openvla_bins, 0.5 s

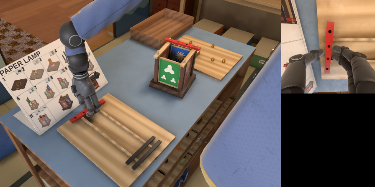R -232 65 1042, -1 74 67, 71 48 -52, 27, tips 0 -25 176, 15 24 178, -15 24 178. Base. Camera 797, 0 -74 -68

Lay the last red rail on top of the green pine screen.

128 130 130 128 128 128 32 128 130 128 128 126 128 128 124 128 128 128 128
